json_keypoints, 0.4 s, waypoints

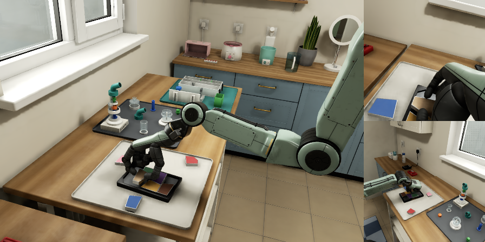R 550 231 857, -10 36 -93, 97 26 0, 14, tips 22 33 129, 23 78 131, 8 54 76, -14 52 68. Camera 12 751 1450, 53 -71 -46, -78 -63 6
{"arm": {"points": [561.3, 187.7, 968.6, 533.2, 226.7, 857.4, 566.3, 235.7, 857.4], "thumb": [22.0, 32.6, 129.4], "index": [23.3, 77.9, 130.6], "middle": [8.0, 53.9, 75.9], "ring": [-13.5, 51.5, 67.6]}}

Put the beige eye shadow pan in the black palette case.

{"arm": {"points": [561.2, 185.6, 961.3, 539.5, 227.4, 850.5, 558.8, 232.4, 850.4], "thumb": [22.4, 40.5, 126.3], "index": [24.6, 70.2, 127.5], "middle": [8.1, 53.1, 76.6], "ring": [-13.5, 51.1, 67.8]}}
